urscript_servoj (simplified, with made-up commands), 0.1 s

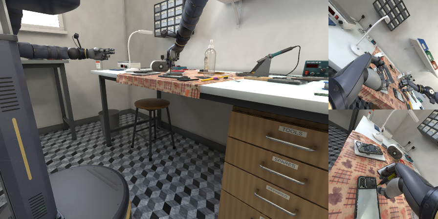R joints 66 45 -92 83 103 -27 -36, 585 -149 817, 8 15 -99, 55 82 17, 23, tips 15 28 124, 24 66 126, 6 66 125, -10 40 65, -21 39 59. L joints -17 27 7 103 121 -36 -4, 470 230 905, 29 -96 0, -96 -29 0, 35, tips 15 -22 124, 24 -72 125, 6 -72 125, -10 -40 66, -22 -39 59. Torso joints 703. Base. Camera -222 -693 856, 77 56 -29, 59 -81 0
right: servoj([1.1531, 0.7910, -1.6010, 1.4456, 1.8006, -0.4690, -0.6275])
right: rq_move(195)
right: set_thumb([0.015, 0.028, 0.124])
right: set_index([0.024, 0.066, 0.126])
right: set_middle([0.006, 0.066, 0.125])
right: set_ring([-0.010, 0.040, 0.065])
right: set_little([-0.021, 0.039, 0.059])
left: servoj([-0.2910, 0.4734, 0.1165, 1.8013, 2.1083, -0.6249, -0.0621])
left: rq_move(162)
left: set_thumb([0.015, -0.022, 0.124])
left: set_index([0.024, -0.072, 0.125])
left: set_middle([0.006, -0.072, 0.125])
left: set_ring([-0.010, -0.040, 0.066])
left: set_little([-0.022, -0.039, 0.059])
set_torso([0.703])
set_base([0.000, 0.000, 0.0000])

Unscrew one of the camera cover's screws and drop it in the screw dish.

right: servoj([1.1835, 0.8034, -1.6962, 1.5230, 1.4090, -0.3582, -0.1014])
left: servoj([-0.2869, 0.4746, 0.1122, 1.7984, 2.1054, -0.6222, -0.0598])
left: rq_move(163)
left: set_thumb([0.016, -0.022, 0.124])
left: set_index([0.024, -0.071, 0.125])
left: set_little([-0.021, -0.039, 0.059])
set_base([0.000, 0.000, 0.0002])
